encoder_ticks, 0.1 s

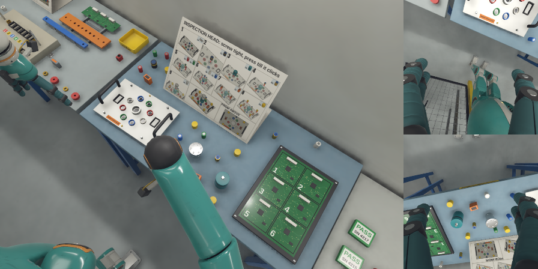R joints 95 27 -57 86 89 -106 -12, 438 20 202, 0 0 -100, 0 100 0, 126, tips 0 -75 146, 12 74 147, -12 74 147. L joints 43 108 -17 105 -64 100 -40, 337 444 282, 2 -8 -100, 46 -89 8, 126, tips 0 75 145, 12 -74 147, -12 -74 147. Torso joints 485. Base. Camera 360 -152 897, 31 29 -90, 72 -70 2
3125,2357,1401,3028,3060,844,1910,126,0,-75,146,12,74,147,-12,74,147,2538,3279,1854,3240,1323,3181,1590,126,0,75,145,12,-74,147,-12,-74,147,485,0,0,2048

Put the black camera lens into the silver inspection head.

3123,2357,1400,3028,3060,845,1909,126,0,-75,146,12,74,147,-12,74,147,2783,3263,1601,3246,1316,3178,1664,126,0,75,145,12,-74,147,-12,-74,147,486,0,0,2048
